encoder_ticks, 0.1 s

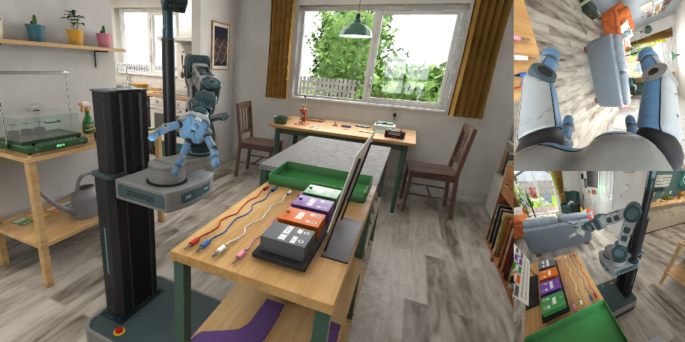R joints -78 119 -18 138 25 -4 78, 325 -223 278, 34 -85 -40, -78 -50 39, 160, tips 0 -93 158, 93 0 158, 0 93 158, -93 0 158. Torso joints 570. Base. Camera 899 -949 517, -41 86 -31, 89 45 6
1162,3400,1846,3621,2329,2002,2941,160,0,-93,158,93,0,158,0,93,158,-93,0,158,570,0,0,2048

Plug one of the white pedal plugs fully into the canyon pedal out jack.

1158,3380,1853,3615,2319,2021,2930,160,0,-93,158,93,0,158,0,93,158,-93,0,158,570,0,0,2048
